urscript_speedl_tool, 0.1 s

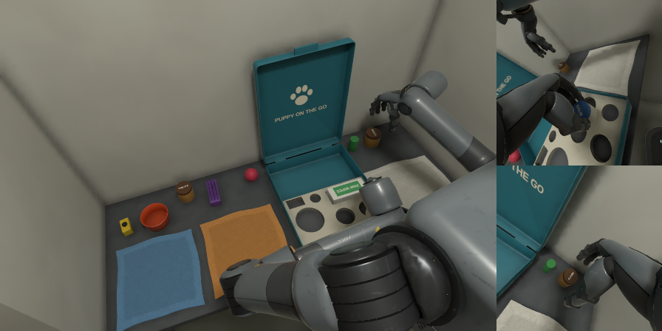R 390 752 806, 0 100 -1, -31 1 95, 80, tips 17 -2 124, 28 94 125, 6 95 125, -17 95 121. L 295 795 492, 0 100 0, -40 0 -92, 35, tips 17 -19 124, 26 -71 124, 6 -71 125, -14 -43 56. Base. Camera 930, -7 76 64, 100 9 0

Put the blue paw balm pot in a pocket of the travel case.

speedl(in_tool([0.000, 0.000, 0.000, 0.00, 0.00, 0.00]), a=5) # right
rq_move(43) # right
set_thumb([0.000, 0.000, 0.000]) # right
set_index([0.000, 0.000, 0.000]) # right
set_middle([0.000, 0.000, 0.000]) # right
set_ring([0.000, 0.000, 0.000]) # right
speedl(in_tool([0.084, -0.013, 0.064, -0.01, -0.03, 0.12]), a=5) # left
rq_move(201) # left
set_thumb([0.000, 0.000, 0.000]) # left
set_index([0.000, 0.000, 0.000]) # left
set_middle([0.000, 0.000, 0.000]) # left
set_ring([0.000, 0.000, 0.000]) # left
set_base([0.000, 0.000, 0.00])
